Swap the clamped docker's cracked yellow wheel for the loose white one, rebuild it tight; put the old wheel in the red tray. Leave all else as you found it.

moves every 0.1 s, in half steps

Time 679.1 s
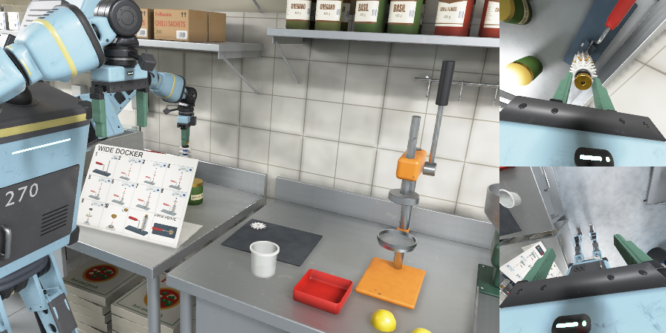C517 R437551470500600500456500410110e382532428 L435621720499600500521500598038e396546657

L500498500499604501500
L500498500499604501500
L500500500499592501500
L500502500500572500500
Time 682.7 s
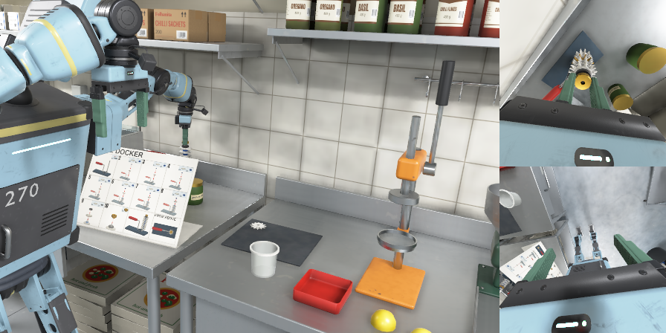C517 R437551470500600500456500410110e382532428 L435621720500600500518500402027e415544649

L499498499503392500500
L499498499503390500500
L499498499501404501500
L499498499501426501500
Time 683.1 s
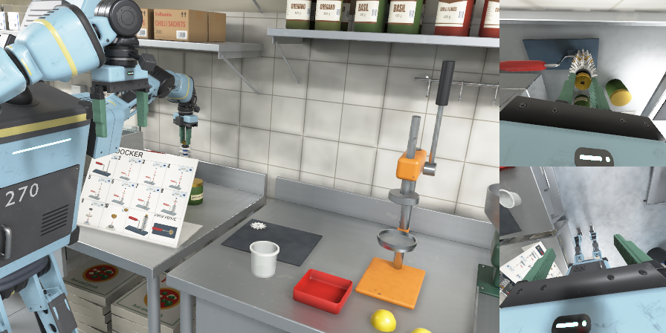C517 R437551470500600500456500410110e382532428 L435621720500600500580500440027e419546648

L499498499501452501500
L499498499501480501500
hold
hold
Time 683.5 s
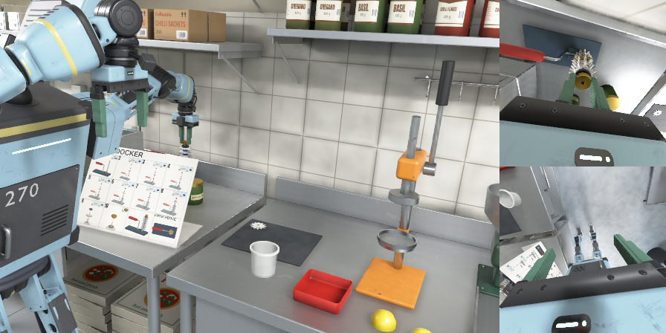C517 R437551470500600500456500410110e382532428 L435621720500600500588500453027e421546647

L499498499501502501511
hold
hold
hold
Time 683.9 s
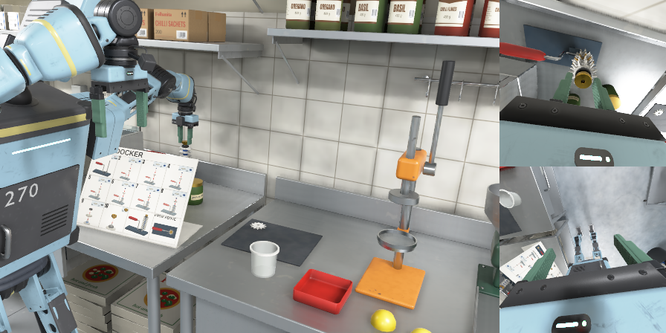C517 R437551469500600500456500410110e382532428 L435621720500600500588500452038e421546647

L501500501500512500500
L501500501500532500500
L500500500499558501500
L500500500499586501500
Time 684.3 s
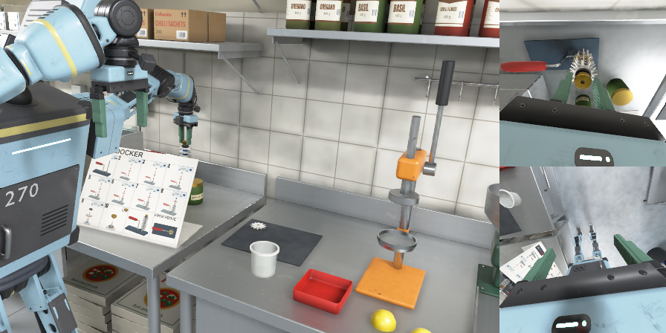C517 R437551470500600500456500410110e382532428 L435621720499600500568501427038e420545648

L500500500499600501500
L500500500499604501500
L500500500497604500500
L500500500497604500500
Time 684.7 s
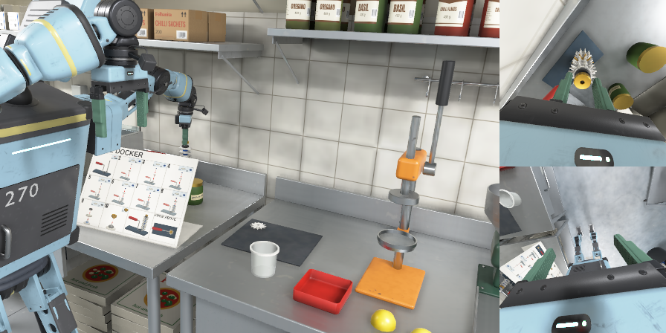C517 R437551470500600500456500410110e382532428 L435620720500600500497500400038e415544649

L500502500500604500500
L500502500500604500500
L500500500499604501500
L500498500499606501500
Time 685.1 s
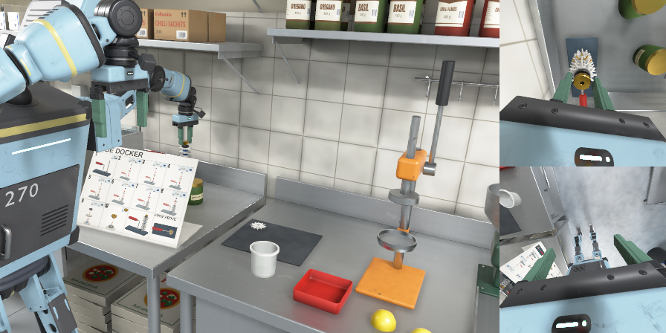C517 R437551470500600500456500410110e382532428 L435621720499600500427500431038e411543651

L500500500499604501500
L500500500499604501500
L501500501499604499500
L500500500499604499500
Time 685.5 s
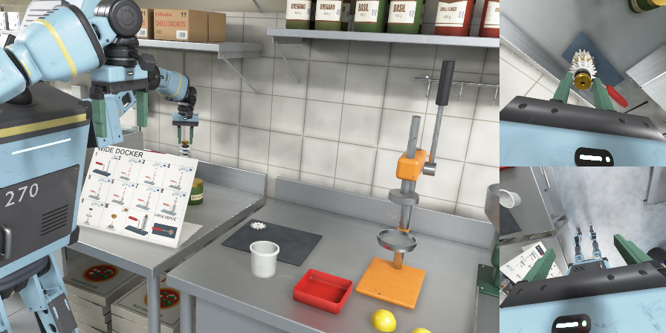C517 R437551470500600500456500410110e382532428 L435621720500600500400500503038e406543653

L500500500499606501500
L500500500499606501500
L500502500499604501500
L500500500500604500500
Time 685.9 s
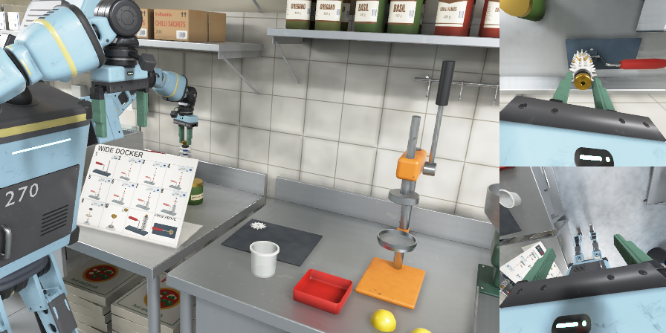C517 R437551470500600500456500410110e382532428 L435621720499600500432499573038e401544655

L500500500499604501500
L500500500499604501500
L501500499497604500500
L500500500497604500500
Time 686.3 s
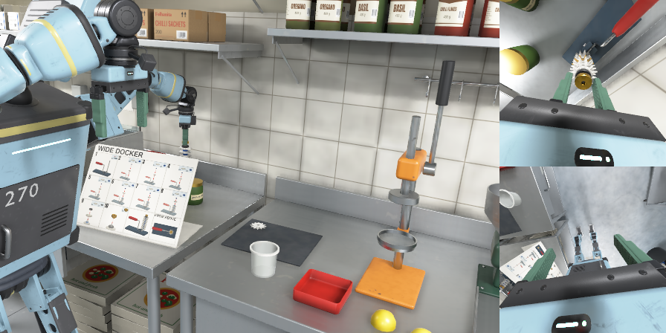C517 R437551470500600500456500410110e382532428 L435621720500600500503500600038e397545657

L501500501500604500500
L500500500499604501500
L500500500499604501500
L500500500499604501500
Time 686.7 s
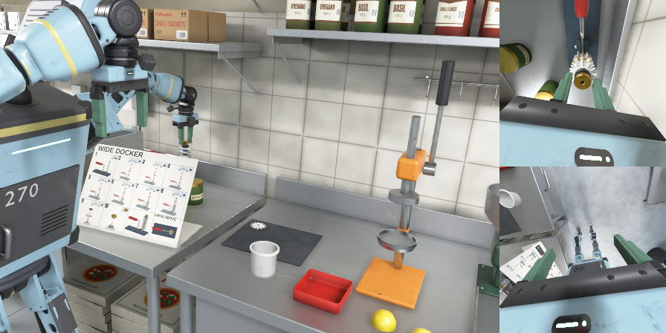C517 R437551470500600500456500410110e382532428 L435621720499600500573500568038e393548659

L500500500499592501500
L500500500500572500500
L500500500500546500500
L500500500
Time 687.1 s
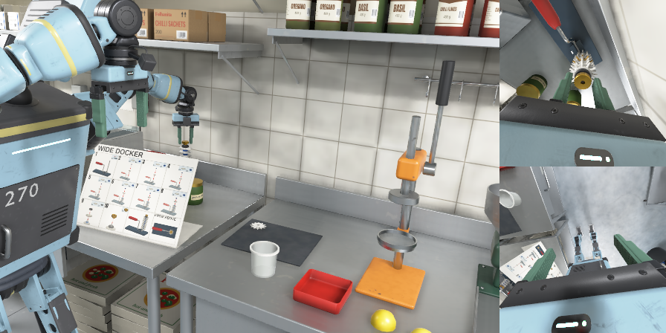C517 R437551470500600500456500410110e382532428 L435621720500600501596500528038e391549660

hold
L500500500500500500500
L500500500500500500462
hold
hold
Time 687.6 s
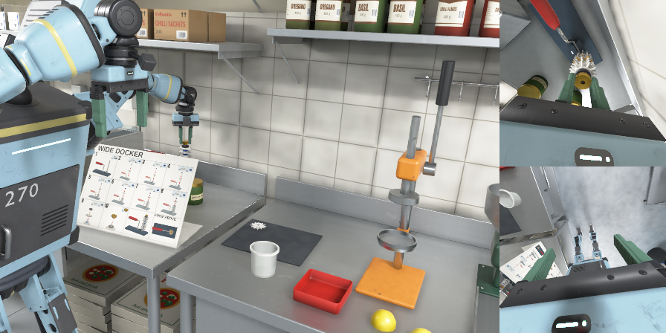C517 R437551470500600500456500410110e382532428 L435621720499600501596500528027e391549660

hold
L500500500500488500500
L500500500500468500500
L500500500500442500500
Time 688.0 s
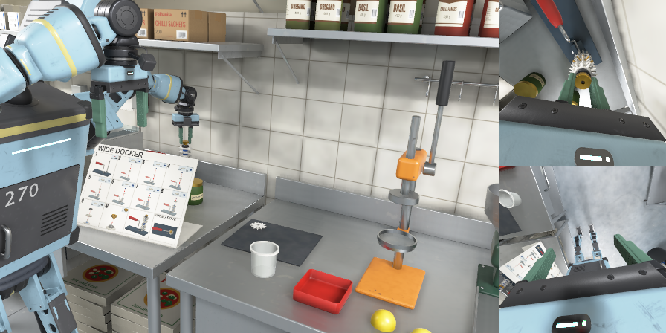C517 R437551470500600500456500410110e382532428 L435621720499600500592500538027e391549659

L500500500501416499500
L500500500501400499500
L500500500501396499500
L500500500501396499500
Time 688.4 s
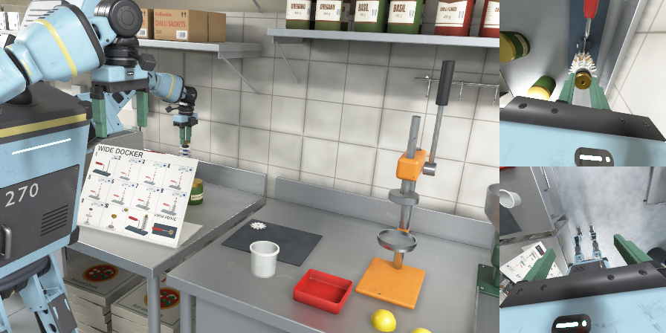C517 R437551470500600500456500410110e382532428 L435621720499600500546501589027e394547658

L500500500503396500500
L500500500503394500500
L500500500504396499500
L499500499504396499500
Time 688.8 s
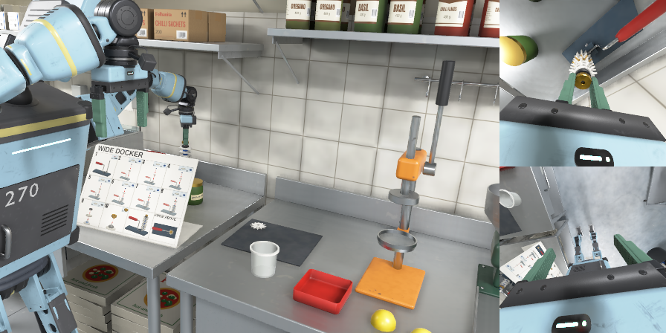C517 R437551470500600500456500410110e382532428 L435621720500600500470500595027e398545657

L499500499503394500500
L499500499501396501500
L499500499501396501500
L499500499501396501500
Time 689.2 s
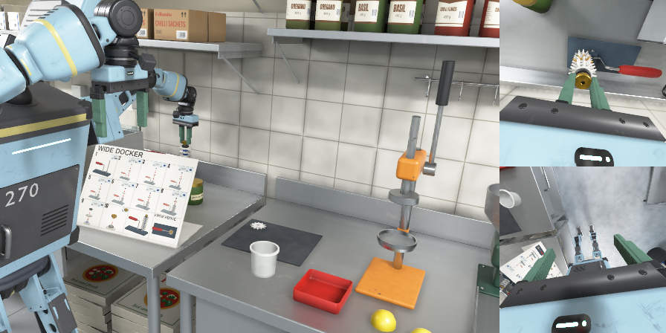C517 R437551470500600500456500410110e382532428 L435621720500600500411500546027e402543655

L499500499501394501500
L499500499503394500500
L499500499503396500500
L499498499501396501500
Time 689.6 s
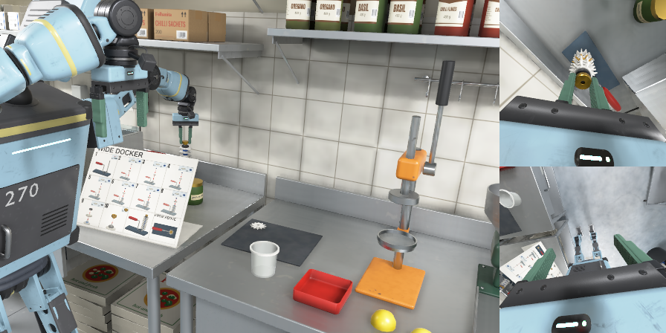C517 R437551470500600500456500410110e382532428 L435621720500600500405500470027e407542653

L500498497501394501500
L500498497501396501500
L499498499500396500500
L499498499501396499500
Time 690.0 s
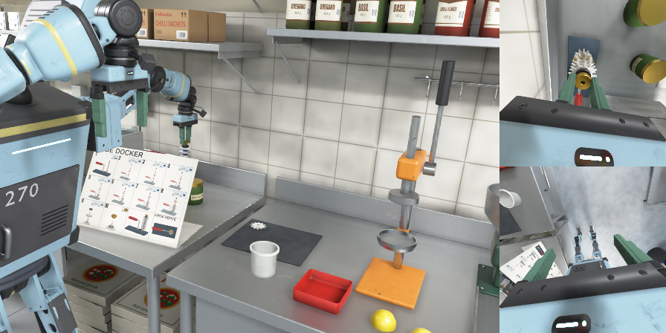C517 R437551470500600500456500410110e382532428 L435621720500600500454500411027e412543651

L499498499503394500500
L500498497503396500500
L500498500503396500500
L500498500503396500500
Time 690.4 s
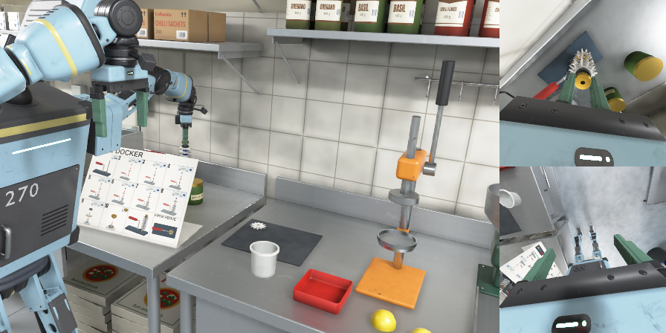C517 R437551470500600500456500410110e382532428 L435621720500600500531500405027e416544649

L500498500503396500500
L500498500503406500500
L500498500503428500500
L500498500501454501500
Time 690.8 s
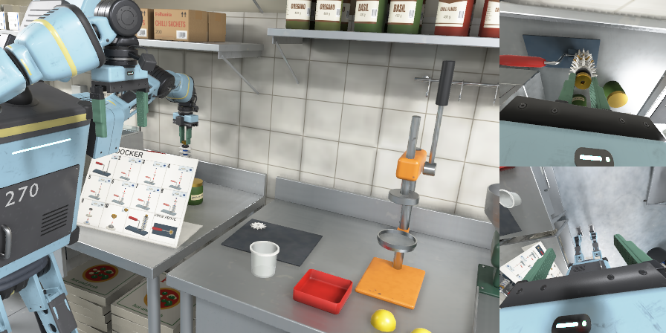C517 R437551470500600500456500410110e382532428 L435621720500600500583500444027e420546648

L500498500501480501500
hold
hold
L499498499501500501511
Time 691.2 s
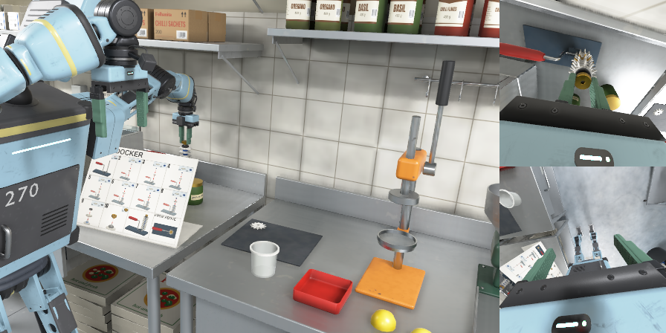C517 R437551470500600500456500410110e382532428 L435621720500600500588500452027e420546647

hold
hold
hold
L500502503500512500500
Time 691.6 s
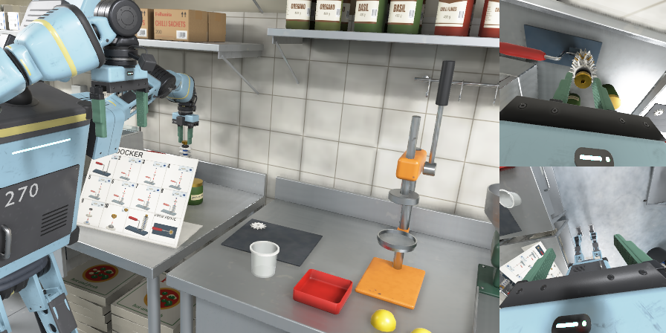C517 R437551470500600500456500410110e382532428 L435620720499600500587501451038e421545647

L500500503500532500500
L500500500500558500500
L501500499497584500500
L500500500499600501500
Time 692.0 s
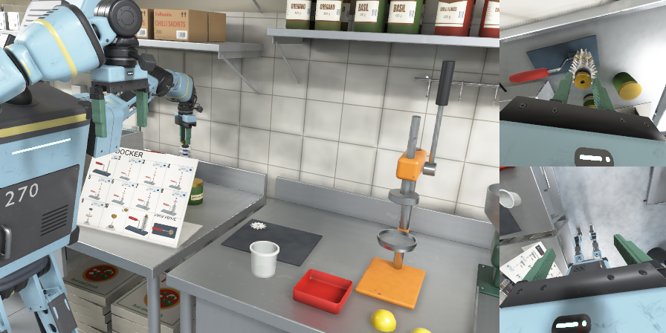C517 R437551469500600500456500410110e382532428 L435620720500600500553500415038e418545648

L500502500499604501500
L500500500499604501500
L500500500497604500500
L500500500499604499500
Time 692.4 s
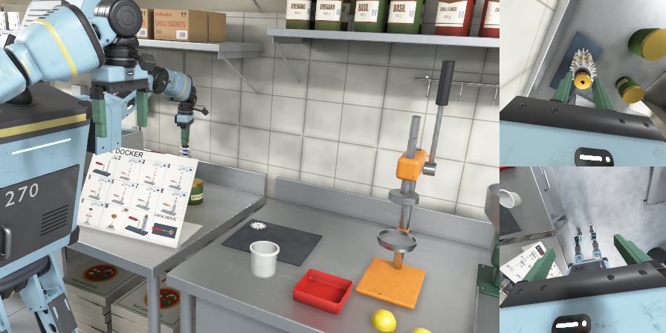C517 R437551470500600500456500410110e382532428 L435620720500600500478500402038e414543650

L500502500500604500500
L500500500499606501500
L500500500499604501500
L500500500500604500500
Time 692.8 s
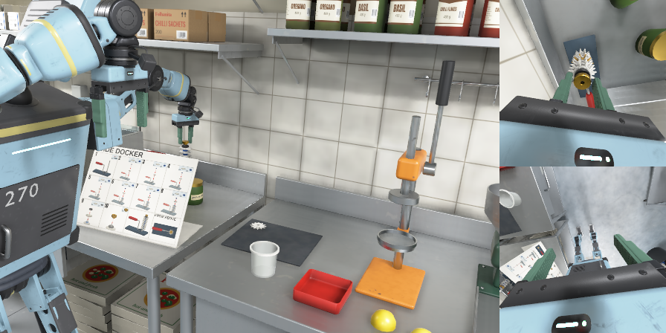C517 R437551470500600500456500410110e382532428 L435621720499600500415500447038e409543652

L500500500500604500500
L500500500499604501500
L500500500499604501500
L500502500499604501500
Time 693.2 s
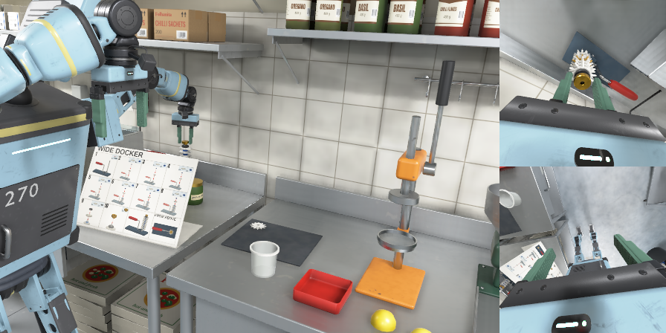C517 R437551470500600500456500410110e382532428 L435620720499600500403499522038e404543654

L501500501497606500500
L501500501497604500500
L500502500500604500500
L500502497500604500500
